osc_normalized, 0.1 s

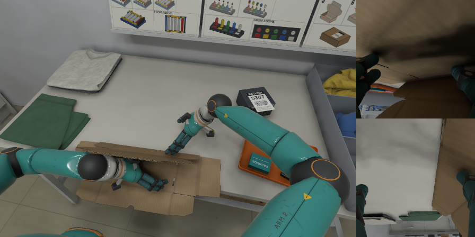R 562 -110 859, 3 57 -82, -100 3 -2, 126, tips 0 -76 145, 12 64 150, -12 75 146. L 425 -61 822, 43 -51 -75, 72 69 -6, 98, tips 0 58 146, 12 -57 146, -12 -57 147. Base. Camera 125 -212 1477, 64 14 -76, 20 -98 -1

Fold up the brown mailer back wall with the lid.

[0.000, 0.000, 0.000, 0.000, 0.000, 0.000, -1.00, 0.000, 0.000, 0.000, 0.000, 0.011, -0.007, 0.000, 0.000, 0.000, 0.000, 0.000, 0.000, 0.000, 0.000, 0.000, -0.52, 0.000, 0.000, 0.000, 0.000, 0.000, 0.000, 0.000, 0.000, 0.000, 0.000, 0.000, 0.000]
